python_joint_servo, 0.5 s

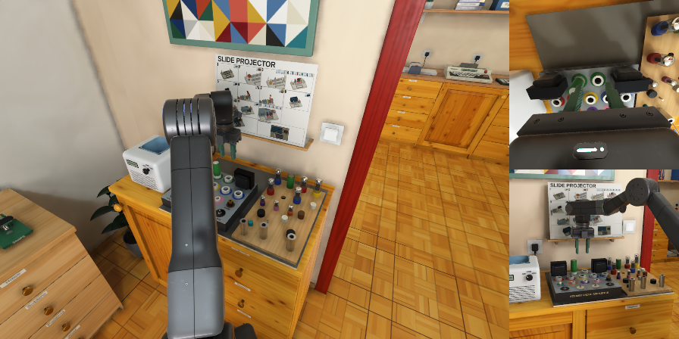R joints 15 58 37 -1 83 35, 721 -248 171, 2 -3 -100, -76 -65 0, 42. Torso joints 480. Base. Camera -86 -34 689, 75 -31 -58, -38 -92 0
arm.servo_j([0.261, 1.019, 0.648, -0.018, 1.442, 0.610])
arm.gripper.move(0.042)
torso.move(0.480)
base.move(0.000, 0.000, 0.000)

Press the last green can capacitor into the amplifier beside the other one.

arm.servo_j([0.409, 0.923, 0.912, -0.123, 1.081, 0.505])
